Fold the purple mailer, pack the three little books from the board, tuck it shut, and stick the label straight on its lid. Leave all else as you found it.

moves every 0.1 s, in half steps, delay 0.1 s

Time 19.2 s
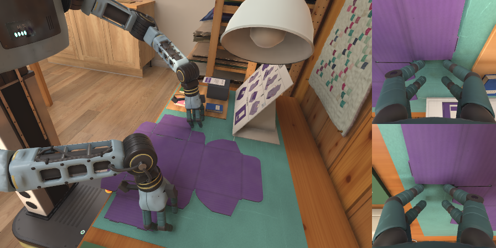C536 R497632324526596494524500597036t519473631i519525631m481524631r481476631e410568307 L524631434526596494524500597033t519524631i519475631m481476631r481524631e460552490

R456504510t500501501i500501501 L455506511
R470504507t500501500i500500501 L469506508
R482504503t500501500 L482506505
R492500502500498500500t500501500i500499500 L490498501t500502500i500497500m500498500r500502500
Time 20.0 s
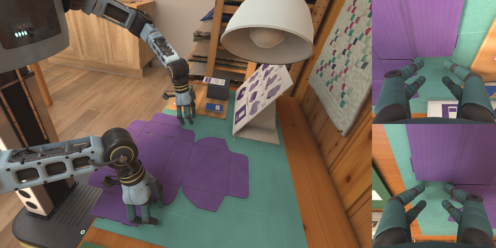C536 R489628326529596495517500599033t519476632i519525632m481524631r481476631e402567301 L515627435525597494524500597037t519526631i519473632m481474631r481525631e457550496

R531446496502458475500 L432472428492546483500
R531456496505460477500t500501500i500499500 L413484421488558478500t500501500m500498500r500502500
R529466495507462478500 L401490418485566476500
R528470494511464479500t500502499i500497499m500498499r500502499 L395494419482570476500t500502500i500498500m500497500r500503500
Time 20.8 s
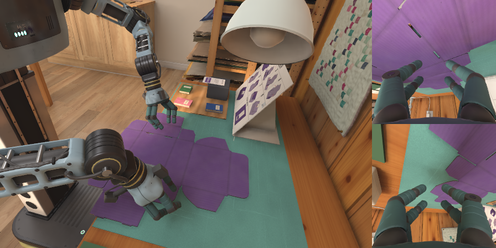C536 R501613325550584522470493595028t519478631i519522631m481522631r481478631e399561294 L489619410532586461577500564045t519530631i519470631m481470631r481530631e452549503

R536486488530460472500t500507498i500488496m500488497r500512497 L429522459466564486500
R536490488530462472500t500499500i500500501m500501500r500499500 L438526467465560487500
R527494491523474479500t500508498i500488496m500488496r500512496 L458520480474542493500
R514496497512486489500t500498502i500504502m500504502r500496502 L479512492484522495500
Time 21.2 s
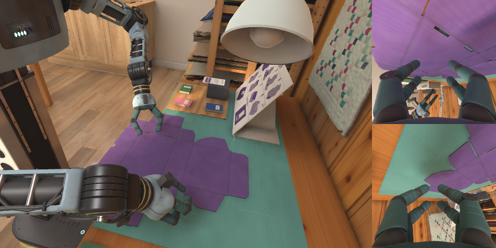C536 R507611324554570547447485584014t519484630i519514629m481514629r481486629e402562296 L476622402520574436595500530053t519535631i519466631m481466631r481534631e450550505

Rt500498501
Ri500507502
Rm500504501r500496501
hold
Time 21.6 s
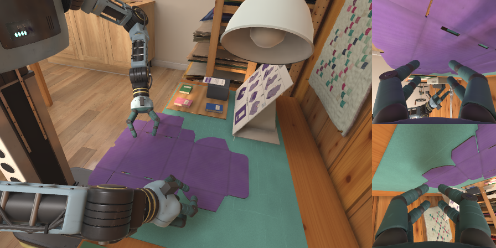C536 R509610323555564554441484579018t519482631i519516631m481516631r481484631e404563298 L474623400515569430598500521054t519535631i519465631m481465631r481535631e450549505

hold
R496498502
hold
hold
hold
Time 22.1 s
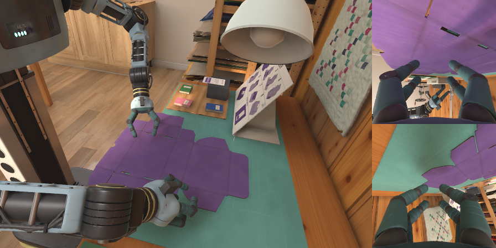C536 R509610323555564553441484579020t519482631i519518631m481518631r481482631e403563298 L474623400515569430598500521054t519535631i519465631m481465631r481535631e450549505

hold
L500520500
L500538500500498500500
L500544500
L497534501
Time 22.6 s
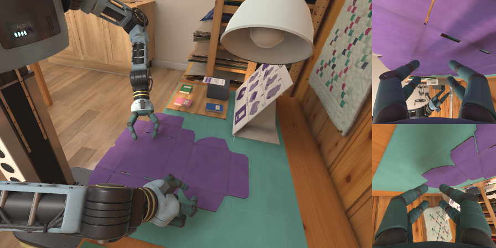C536 R509610323555565553441484579020t519482631i519518631m481518631r481482631e403563298 L474627400516569430598500522054t519535631i519465631m481465631r481535631e450551504

L496518500505500489500
L491514499511500479500
L488514500515498469500
L488514500516496463500t500499500i500499500
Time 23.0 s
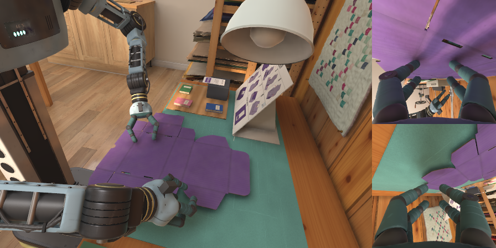C536 R509610323555564554441484579020t519482631i519518631m481518631r481482631e403563298 L473629400521570432597492522054t519536631i519466631m481465631r481535631e448554504

L490514501518494461500
L492516502518492461500t500498500i500498501
L492516502516490460500i500497501
L494514501514490459500t501497500
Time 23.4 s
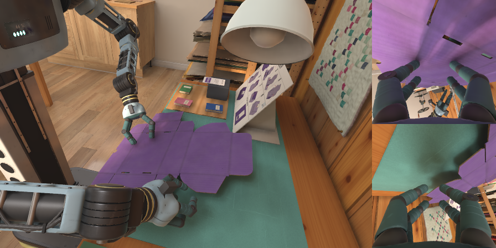C536 R509610323555564554441484579020t519482631i519518631m481518631r481482631e404563298 L471629400538570439592469523055t518537631i519466630m481465631r481535631e441562504

L494516501513488461500
L496518502513486461500
L499520502513484461500t501496501
L499520502513482461500i500497502
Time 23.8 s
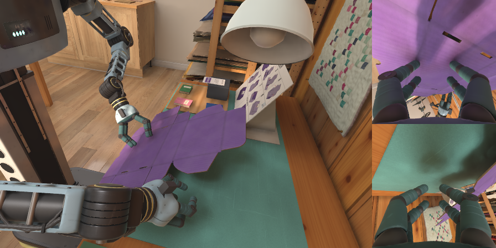C536 R509610323555564554441484579020t519482631i519518631m481518631r481482631e404563298 L470630399557563448581448526055t518537631i519466630m481465631r481535631e434570501

L502520504511482464500t502495500
R504502505 L505520503508484469500i500496502
R509502513500498500500 L508516505504490479500t502494500i500495502
R513502525501494498500 L511514505t501495500
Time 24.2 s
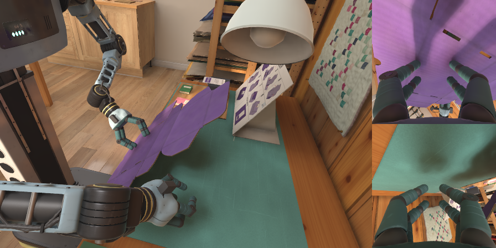C536 R508610323555564554441484579020t519482631i519518631m481518631r481482631e404563298 L468630399573553457567431529053t519536631i519467631m481465631r481535631e427577495

R521502545502490497500 Li500494502
R528502563502488497500 Li500494502
R537502583502484494500
R543500596502480494500 Li500493502
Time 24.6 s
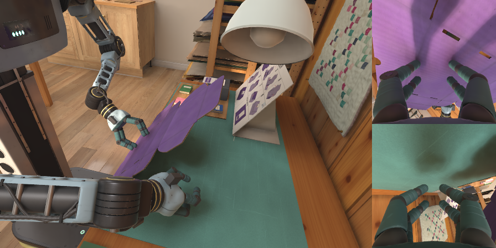C536 R512610331553563557437484576020t519482631i519518631m481518631r481482631e407564301 L468631399575551458564429530052t519535631i519467631m481465631r481535631e425578494

R546502606503478492500
R545502605504478493500 Lt500496500
R533502575 Li500492501
R519502541
